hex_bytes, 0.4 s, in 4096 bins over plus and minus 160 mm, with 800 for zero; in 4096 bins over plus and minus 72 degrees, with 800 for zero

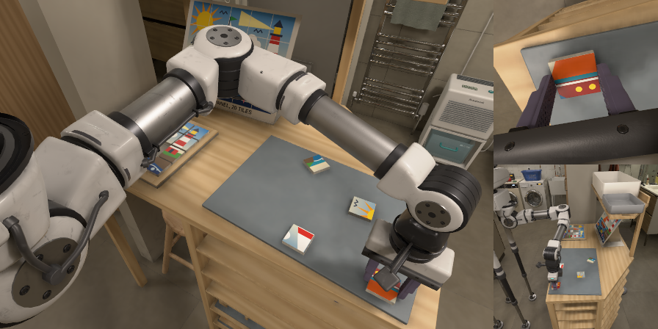R 238 512 237, 0 100 -1, -84 0 54, 48. Base. Camera 539, 0 69 72, 100 1 0

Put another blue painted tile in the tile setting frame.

7FB81C75A7FF8007F29CE800800800
